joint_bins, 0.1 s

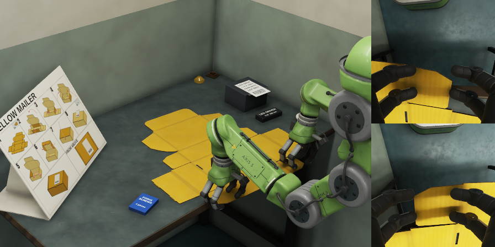R joints -1 -32 78 52 48 -118 -44, 447 -155 801, 2 14 -99, 7 99 14, 46, tips 18 -32 131, 18 31 131, -18 31 131, -18 -32 132. L joints -1 -7 35 82 62 -140 -37, 470 158 802, 0 -13 -99, 7 99 -13, 45, tips 18 31 132, 18 -30 131, -18 -30 131, -18 32 131. Torso joints 698. Base. Camera -433 1244 1876, 61 -61 -50, -70 -72 3

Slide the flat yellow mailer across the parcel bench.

129 122 129 133 128 128 124 91 128 128 128 128 128 128 128 128 128 128 128 128 127 119 131 134 128 128 133 91 128 128 127 128 128 128 128 128 128 128 128 128 128 128 128 128
